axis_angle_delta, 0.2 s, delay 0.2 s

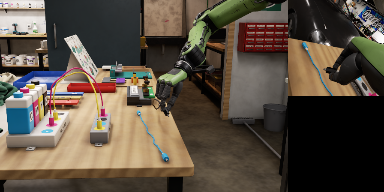R 418 -365 102, 31 -5 -95, 95 3 31, 3, tips 16 34 124, 16 60 125, 7 45 63, -10 42 56. Base. Camera 1191 254 388, -71 -66 -24, -68 73 1

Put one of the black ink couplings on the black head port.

position: 1.7 -1.1 2.5; rotation: -0.86 -0.07 0.50 26.4; gripper: 0.0; thumb: 0.0 0.9 -0.3; index: 0.1 -0.9 -0.3; middle: 0.0 0.0 0.0; ring: 0.0 0.0 0.0
